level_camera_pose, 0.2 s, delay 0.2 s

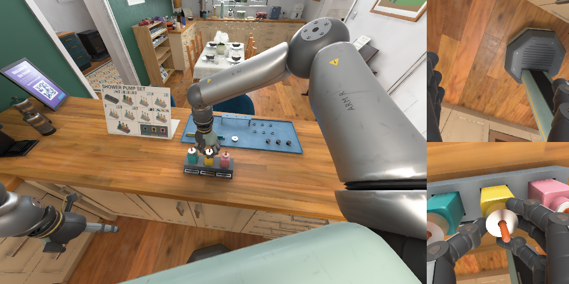R -23 530 406, 7 100 -2, 98 -7 -17, 27, tips 0 -19 144, 23 18 146, 0 26 147, -23 4 142. L -404 551 82, 0 100 0, 98 0 22, 126, tips 0 76 145, 23 -74 147, 0 -74 147, -23 -74 147. Base. Camera 1589, 0 75 67, 100 0 0
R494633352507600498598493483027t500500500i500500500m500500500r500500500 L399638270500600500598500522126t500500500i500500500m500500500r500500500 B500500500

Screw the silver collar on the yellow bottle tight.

R495632352505600495573493432013t500518493i500489496m500480494r500503501
